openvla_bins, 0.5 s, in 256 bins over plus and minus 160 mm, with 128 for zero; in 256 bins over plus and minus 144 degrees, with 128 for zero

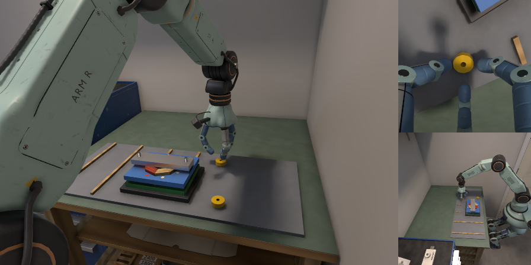R 63 55 755, 4 92 40, -22 -38 90, 37, tips 0 -27 146, 23 13 146, -23 13 146. Base. Camera 417, -4 -91 -41

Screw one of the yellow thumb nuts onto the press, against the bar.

130 150 137 128 128 128 54 128 132 128 124 126 128 132 126 128 128 128 128
